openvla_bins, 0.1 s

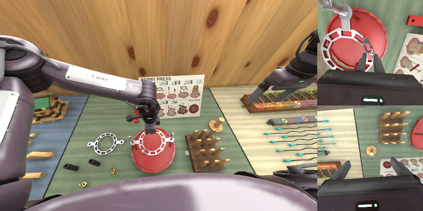R 406 -22 402, 0 62 79, -99 8 -6, 110. L -38 134 573, 1 64 77, -9 -76 64, 19. Base. Camera 674, 0 -62 -79

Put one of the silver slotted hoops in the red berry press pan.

128 128 128 128 128 128 255 128 137 139 128 128 128 22 128 128 128
